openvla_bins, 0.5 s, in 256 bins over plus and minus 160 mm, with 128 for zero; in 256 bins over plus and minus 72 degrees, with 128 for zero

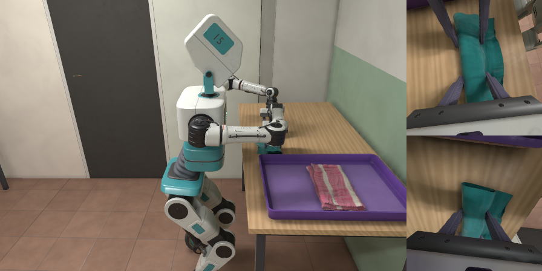R 388 56 1696, 8 72 69, -99 -1 12, 66. L 402 6 1799, 1 99 13, -99 0 12, 66. Base. Camera 813, -5 -90 -43

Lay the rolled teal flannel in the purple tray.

128 128 128 128 128 128 117 128 128 128 128 128 128 117 128 128 128
